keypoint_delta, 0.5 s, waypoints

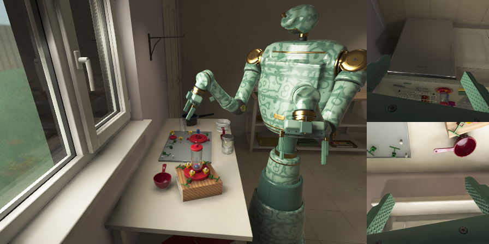R 7 370 1064, -47 88 0, 10 5 -99, 110. L 372 370 580, -15 86 -49, 94 -2 -33, 110. Base. Camera 1525, -1 37 93, 100 4 0

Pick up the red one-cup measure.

R500620500 L500620500
